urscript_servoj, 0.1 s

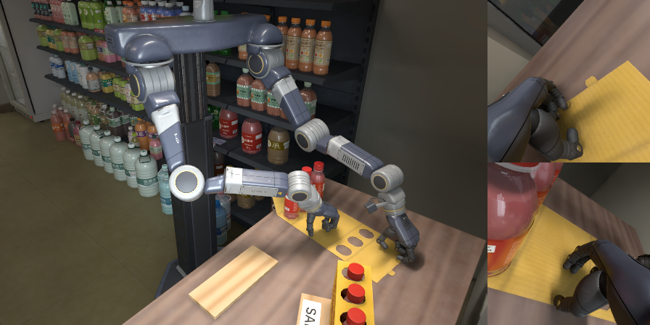R joints 1 43 -66 61 59 -52 -36, 455 126 17, 0 0 -100, 17 99 0, 44, tips 15 17 125, 23 76 125, 6 77 125, -10 40 66, -21 39 59. L joints 10 47 -22 37 14 -55 4, 657 217 5, -18 -1 -98, -98 -1 18, 19, tips 16 -21 107, 17 -68 106, 6 -43 74, -10 -40 66, -22 -39 60. Torso joints 629. Base. Camera 971 -605 735, -68 55 -48, 63 78 1
servoj([0.0249, 0.7426, -1.1522, 1.0689, 1.0367, -0.9040, -0.6345]) # right
rq_move(137) # right
set_thumb([0.015, 0.017, 0.125]) # right
set_index([0.023, 0.076, 0.125]) # right
set_middle([0.006, 0.077, 0.125]) # right
set_ring([-0.010, 0.040, 0.066]) # right
set_little([-0.021, 0.039, 0.059]) # right
servoj([0.1788, 0.8186, -0.3849, 0.6504, 0.2529, -0.9669, 0.0711]) # left
rq_move(203) # left
set_thumb([0.016, -0.021, 0.107]) # left
set_index([0.017, -0.068, 0.106]) # left
set_middle([0.006, -0.043, 0.074]) # left
set_ring([-0.010, -0.040, 0.066]) # left
set_little([-0.022, -0.039, 0.060]) # left
set_torso([0.629])
set_base([0.000, 0.000, 0.0000])

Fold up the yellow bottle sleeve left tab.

servoj([0.0228, 0.7338, -1.1515, 1.0483, 1.0491, -0.8912, -0.6617]) # right
rq_move(144) # right
set_thumb([0.012, 0.020, 0.124]) # right
set_middle([0.005, 0.078, 0.126]) # right
servoj([0.1783, 0.8137, -0.3856, 0.6445, 0.2527, -0.9610, 0.0697]) # left
rq_move(205) # left
set_index([0.017, -0.068, 0.107]) # left
set_ring([-0.010, -0.041, 0.066]) # left
set_little([-0.021, -0.039, 0.060]) # left
set_base([0.000, 0.000, -0.0002])
